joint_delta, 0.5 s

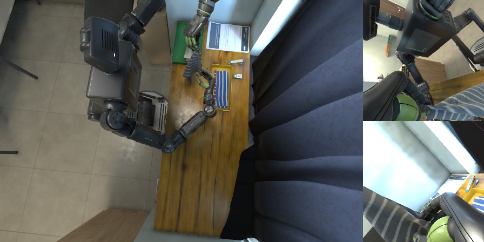R joints 49 16 -49 80 -60 57 -164, 437 109 967, -70 71 -10, 71 71 -1, 27, tips 15 26 124, 21 68 125, 4 69 125, -12 69 122, -28 72 110. L joints 115 49 -82 90 151 -94 -102, 390 145 1165, 26 -43 -86, 86 51 0, 0, tips 12 -39 125, 19 -48 125, 5 -49 125, -13 -47 122, -28 -49 109. Torso joints 356. Base. Camera 367 -360 1922, -2 20 -98, 100 8 0

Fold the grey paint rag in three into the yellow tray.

R500498501496500502495485t500507500i500491501m500491500r500491500l500490500 Lt506474490i500511495m500506497r500499500 B500500500
